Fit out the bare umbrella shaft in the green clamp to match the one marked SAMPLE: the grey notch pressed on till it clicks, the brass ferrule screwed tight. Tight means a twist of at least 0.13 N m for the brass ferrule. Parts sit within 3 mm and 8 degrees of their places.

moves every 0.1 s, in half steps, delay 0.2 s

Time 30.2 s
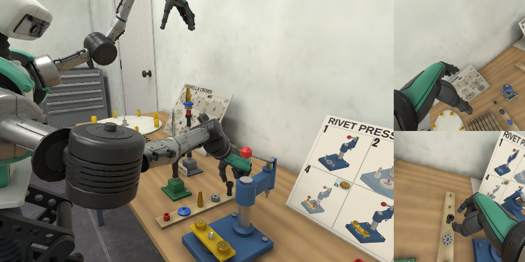C519 R525596423493595530597500523017t515525624i515570625m506544574r490540566l478539560e466538326 L481485501500600500410500456096t515512623i521394624m504394625r487393622l472396602e409503497

R497512504
R497528508
R498542514
R497546516
R496542513
R496530510
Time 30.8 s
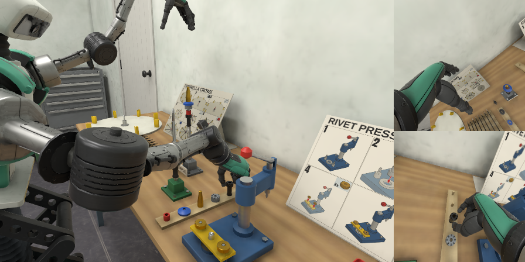C519 R525603425493595530597500523017t515525624i515570625m506544574r490540566l478539560e467540328 L481485501500600500410500456096t515512623i521394624m504394625r487393622l472396602e409503496

R497516504
hold
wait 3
Rt500504500i500496500
hold
Ri500496500
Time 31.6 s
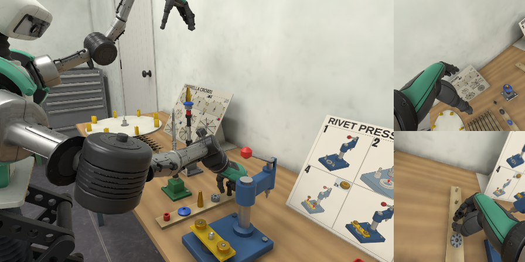C519 R524608426493595530597500523017t515525624i515570625m506544574r490540566l478539560e467543331 L481485501500600500410500456096t515512623i521394624m504394625r487393622l472396602e409503497

Rt500503500i500496500
Rt500503500i500496500
Rt500503500i500495500
Rt499503500i500495500
Rt499503500i500495500
